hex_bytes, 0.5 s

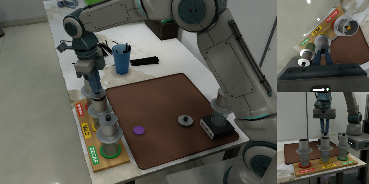R -130 541 696, 14 99 -4, 26 0 97, 14. Camera 743, 1 63 78, 100 -2 0

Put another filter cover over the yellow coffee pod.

7F38058A2800800800E3E
